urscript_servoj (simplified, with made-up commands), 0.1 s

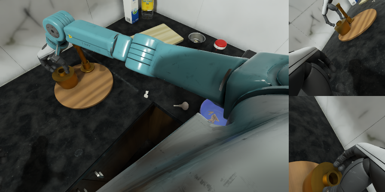R joints 72 -1 -49 44 -131 60 169, 658 -5 106, 0 0 -100, 75 67 0, 50, tips 15 14 124, 21 79 125, 4 79 125. L joints 22 79 -46 135 27 -39 47, 395 257 81, 16 -7 -98, -88 43 -18, 18, tips 17 -24 106, 17 -70 108, 6 -44 74. Torso joints 321. Base. Head -37 57. Camera 119 -42 542, 43 -32 -84, -60 -80 0
right: servoj([1.2523, -0.0092, -0.8494, 0.7650, -2.2777, 1.0490, 2.9471])
right: rq_move(123)
right: set_thumb([0.015, 0.014, 0.124])
right: set_index([0.021, 0.079, 0.125])
right: set_middle([0.004, 0.079, 0.125])
left: servoj([0.3882, 1.3827, -0.8075, 2.3574, 0.4662, -0.6753, 0.8289])
left: rq_move(208)
left: set_thumb([0.017, -0.024, 0.106])
left: set_index([0.017, -0.070, 0.108])
left: set_middle([0.006, -0.044, 0.074])
set_torso([0.321])
set_base([0.000, 0.000, 0.0000])
set_head([-0.6436, 1.0008])

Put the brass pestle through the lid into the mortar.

right: servoj([1.2895, 0.0134, -0.8403, 0.8254, -2.2683, 1.1221, 2.9794])
right: rq_move(120)
right: set_thumb([0.015, 0.013, 0.124])
left: set_thumb([0.017, -0.024, 0.107])
left: set_index([0.017, -0.069, 0.107])
left: set_middle([0.006, -0.044, 0.073])
set_base([0.000, 0.000, -0.0004])
